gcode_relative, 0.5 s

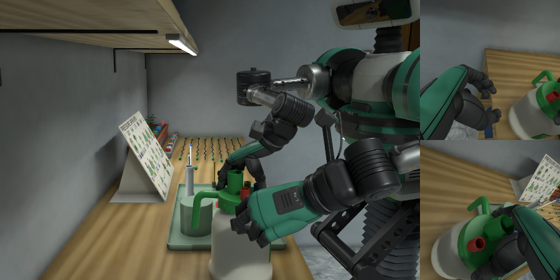R 415 100 190, -2 -1 -100, 66 -75 -1, 96, tips 14 -11 123, 23 106 124, 4 106 125, -13 100 122, -28 101 104. L 434 283 212, -4 -73 -69, -100 -1 7, 27, tips 15 -26 124, 24 -68 125, 6 -68 125, -10 -41 66, -21 -39 60. Base. Camera 622 859 474, -17 -96 -20, -98 17 1

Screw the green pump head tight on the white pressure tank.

T1 G91 G1 X-0.2 Y-1.4 Z26.7 A-0.1 B0.1 C6.4 S96.0
T1 M100 (thumb) -0.9 -36.3 -3.6
T1 M100 (index) 1.3 22.3 -7.2
T1 M100 (middle) 0.0 14.5 -3.5
T1 M100 (ring) -0.4 10.2 -1.9
T1 M100 (little) 0.2 4.9 -3.3
T2 G91 G1 X0.0 Y0.0 Z0.0 A0.0 B0.0 C0.0 S27.2
